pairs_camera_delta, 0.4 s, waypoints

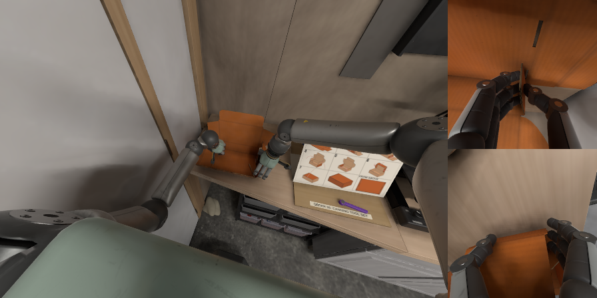R 205 93 771, -4 49 87, -50 74 -44, 89, tips 0 -55 145, 23 50 147, 0 51 147, -23 52 146. L -34 3 872, 11 20 97, -98 -15 14, 0, tips 0 8 144, 23 -9 147, 0 -6 147, -23 -3 144. Base. Camera 716, 0 -64 -77

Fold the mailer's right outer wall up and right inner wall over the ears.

R: position x=-1 y=+3 z=-3 rotation rx=-1.1 ry=-1.3 rz=-1.6 grip=-9 thumb thumb_x=+0 thumb_y=+6 thumb_z=+1 index index_x=+0 index_y=-1 index_z=+0 middle middle_x=+0 middle_y=-1 middle_z=+1 ring ring_x=+0 ring_y=-1 ring_z=+1 | L: position x=+0 y=+12 z=+9 rotation rx=-1.1 ry=-0.1 rz=+0.8 grip=+1 thumb thumb_x=+0 thumb_y=-29 thumb_z=-18 index index_x=+0 index_y=+16 index_z=-8 middle middle_x=+0 middle_y=+19 middle_z=-9 ring ring_x=+0 ring_y=+10 ring_z=-4 | base forward=+0 left=+0 turn_left=+0.0
